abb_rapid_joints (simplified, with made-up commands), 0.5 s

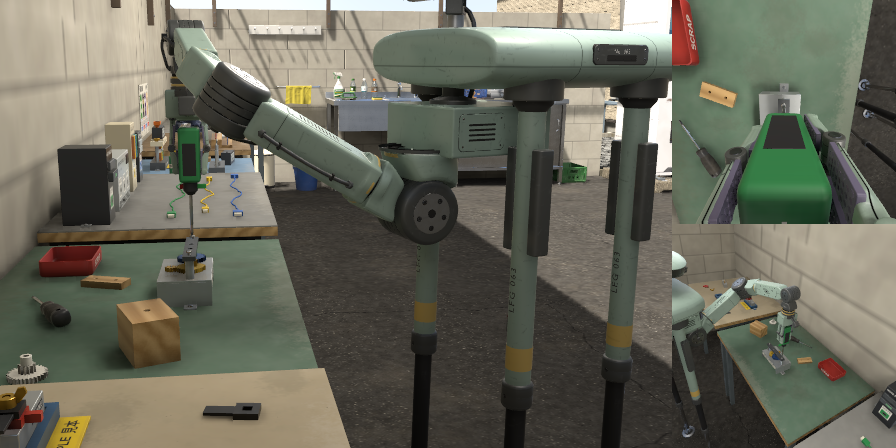R joints 4 119 75 88 60 105 9, 499 -400 245, 1 1 -100, -94 33 0, 41. Torso joints 603. Base. Camera 940 1078 444, -45 -87 -21, -89 46 0
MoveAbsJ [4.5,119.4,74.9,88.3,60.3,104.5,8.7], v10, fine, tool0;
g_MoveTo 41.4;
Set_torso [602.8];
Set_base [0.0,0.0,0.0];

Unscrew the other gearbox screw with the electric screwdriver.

MoveAbsJ [4.3,118.9,75.2,88.8,60.5,104.0,8.6], v10, fine, tool0;
g_MoveTo 31.8;
Set_base [0.0,0.1,0.0];
